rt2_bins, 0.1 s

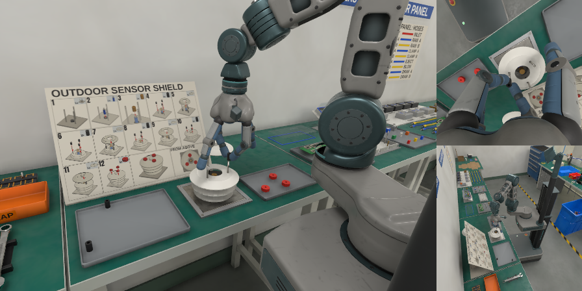R 416 143 130, 0 0 -100, 91 42 0, 6, tips 0 -13 156, 97 0 156, 0 12 157, -97 0 156. Base. Camera -136 396 411, 85 -34 -40, -35 -94 5

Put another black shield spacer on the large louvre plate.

0 128 129 127 128 128 128 255 128 128 128 128 128 128 128 128 128 128 128 128 128 128 128
